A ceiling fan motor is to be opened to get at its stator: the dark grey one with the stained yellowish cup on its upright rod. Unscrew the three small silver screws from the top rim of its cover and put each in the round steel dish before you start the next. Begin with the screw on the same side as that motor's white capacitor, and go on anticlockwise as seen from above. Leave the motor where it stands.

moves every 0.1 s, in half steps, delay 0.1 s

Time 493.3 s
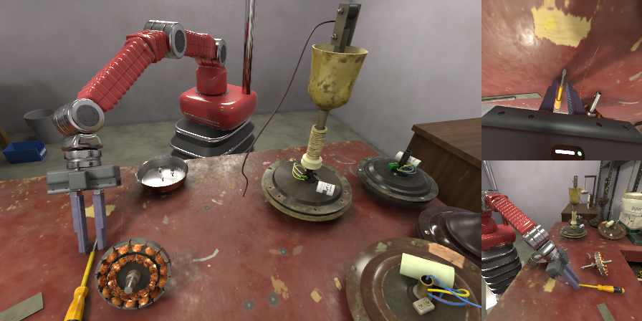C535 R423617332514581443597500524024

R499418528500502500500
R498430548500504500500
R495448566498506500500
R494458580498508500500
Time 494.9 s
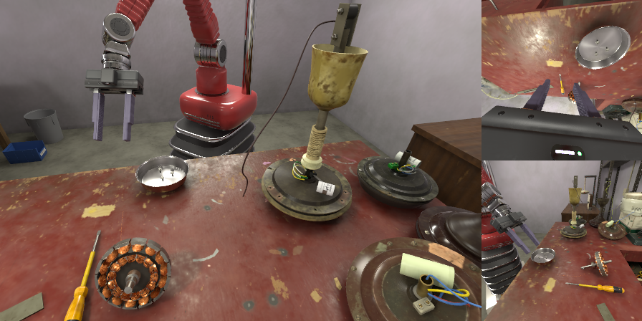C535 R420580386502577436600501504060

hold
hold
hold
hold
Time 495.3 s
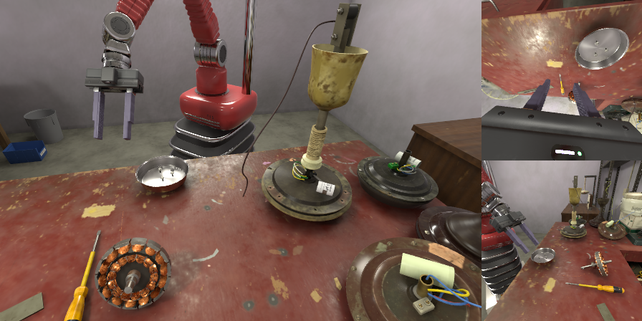C535 R420580386502577436600501504060

hold
hold
hold
hold
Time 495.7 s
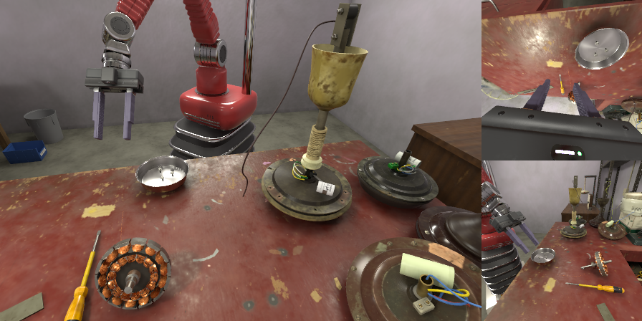C535 R420580386502577436600501504060

hold
hold
hold
hold
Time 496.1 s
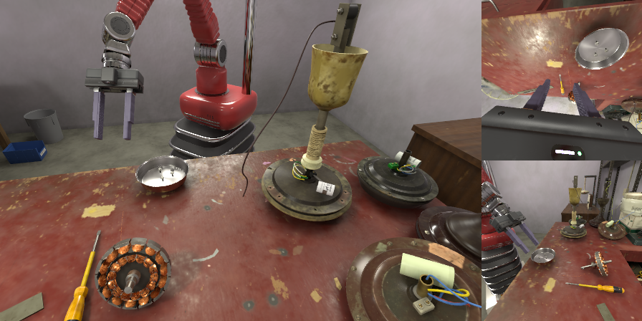C535 R420580386502577436600501504060

done
